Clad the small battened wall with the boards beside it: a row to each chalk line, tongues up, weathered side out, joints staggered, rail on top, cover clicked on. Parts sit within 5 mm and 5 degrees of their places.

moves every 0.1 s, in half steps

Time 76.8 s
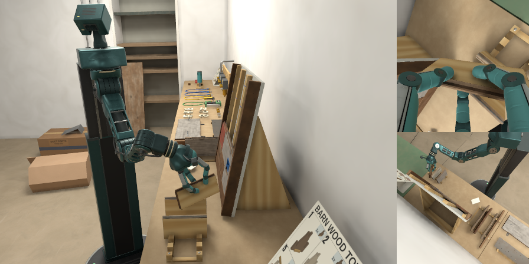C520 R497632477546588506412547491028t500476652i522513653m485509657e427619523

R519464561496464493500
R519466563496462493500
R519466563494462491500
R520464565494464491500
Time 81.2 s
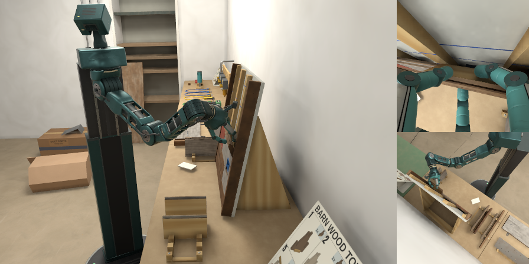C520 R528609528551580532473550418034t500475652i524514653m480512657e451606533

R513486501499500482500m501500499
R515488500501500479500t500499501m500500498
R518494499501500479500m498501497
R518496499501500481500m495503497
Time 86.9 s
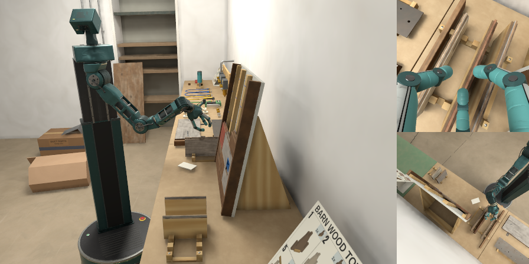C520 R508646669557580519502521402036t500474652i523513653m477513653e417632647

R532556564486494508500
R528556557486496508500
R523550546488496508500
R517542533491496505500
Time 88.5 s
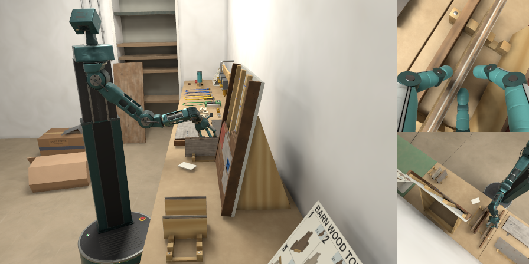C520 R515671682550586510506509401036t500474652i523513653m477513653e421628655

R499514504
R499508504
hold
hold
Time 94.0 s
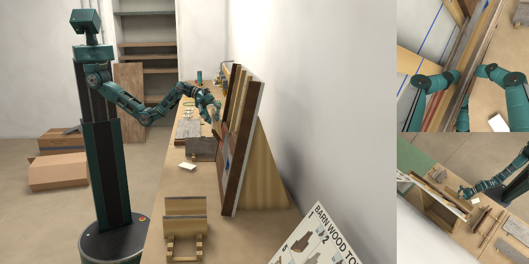C520 R515610586541573445414552505030t500487652i525514653m475514652e427618633

R516506506494502502500
R528502503497500505500
R528502503500502506500
R522502504502502506500
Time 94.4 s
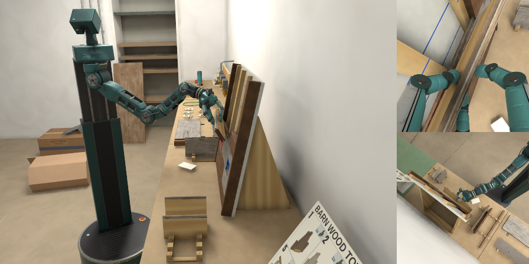C520 R520611586537573443413549505030t500487652i525514653m475514652e430615634

R513500509
R505498511500498500500
R505500509500496500500
R509502502500494500500
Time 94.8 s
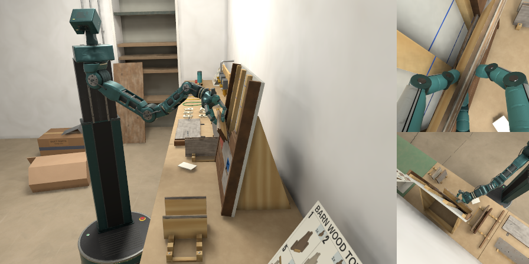C520 R522611588537574443412548505030t500487652i525514653m475514652e432613635

R515504500502492499500
R516504498502492499500
R510506499
R502506501
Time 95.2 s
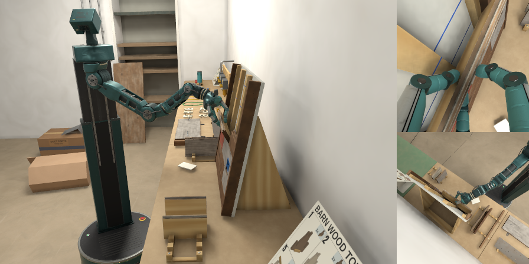C520 R526613587539574446412547501030t500487652i525514653m475514652e432612633

R498506501
R498506501
hold
hold
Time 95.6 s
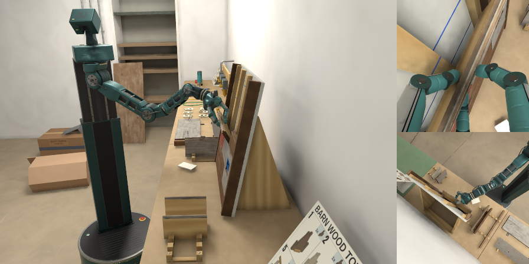C520 R525614587540574446412548501030t500487652i525514653m475514652e432612633

hold
Rt500519490i499499500m502499500
Rt500499500i499500500m501500500
Ri501500500m499500500
Rt500499500i501501500m499501500
R500502500500498500500t500500499i502501500m498501500
R499498498499500498500t500499499i503501500m497502500
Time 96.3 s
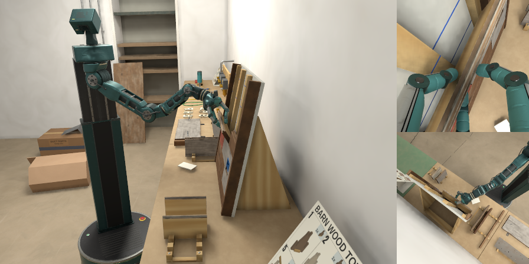C520 R525614588540574446412548501036t500483653i527515654m474515652e431613633

R498494499501500496500t500498499i503502499m496502499
R498492501500500494500
R496490499500500492500m499501500
R496488499499500490500
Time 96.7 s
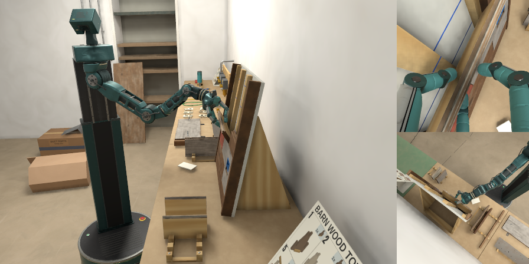C520 R525613588543572446414552501042t500481652i529517653m470517652e430614633

R498482501499500488500i499500500
R502480499500500485500i498499500
R508484500500500484500i497498500m502499500
R513490501500500484500t500501500i496498501
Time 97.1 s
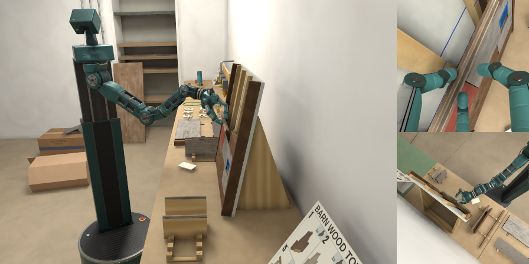C520 R526609588551567446420560501041t500481652i528516653m470517652e429616633

R516494500500500484500t500499500i496498500
R516498500500500484500
R510500499t500495500
Rt500494500i498499500m502499500
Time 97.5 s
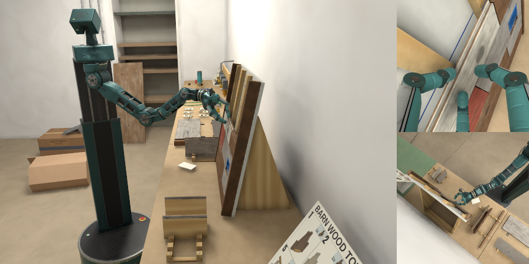C520 R529608588557562446427568500038t500479652i525514653m472516652e428618634

hold
hold
R475488501
R445476505
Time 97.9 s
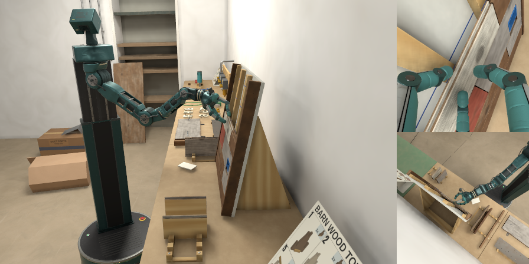C520 R527607588557562446427568500040t500474652i523513653m473516652e427619634

R426474526499494502500m501499500
R424476554495488505500m502499500
R428484578494484508500m503498500
R435492588492480510500m504498500
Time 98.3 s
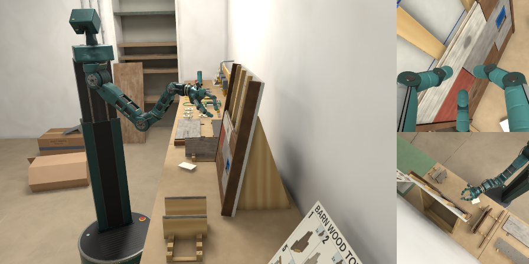C520 R511602598560562448425566493038t500474652i523513653m475515652e421627637

R440496593492478510500
R440496591492476510500
R437496590493474512500
R435496588493474512500
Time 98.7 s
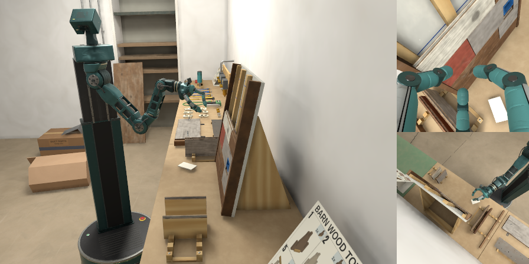C520 R498601618564563456424560476036t500474652i523513653m477513652e416633644

R435498588492474510500
R437500588492474510500
R441500580492476510500
R450500568492480510500
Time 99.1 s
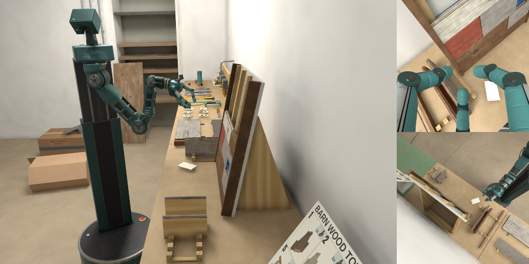C520 R484600636567565464426553458036t500474652i523513653m477513652e413635650

R469500539496488507500
hold
hold
hold
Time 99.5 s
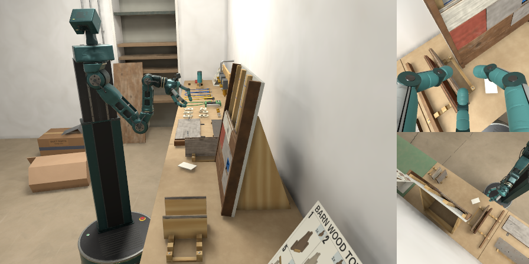C520 R481600641567566466427550453036t500474652i523513653m477513652e413635652

hold
B501500500
B506500501
R500500500 B515500502
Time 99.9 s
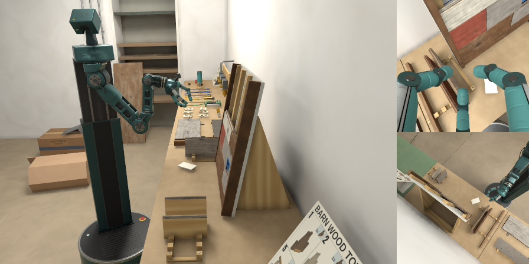C520 R481600641567566466427550453036t500474652i523513653m477513652e414635652

B526500503
B537500504
B547500506
B554500507
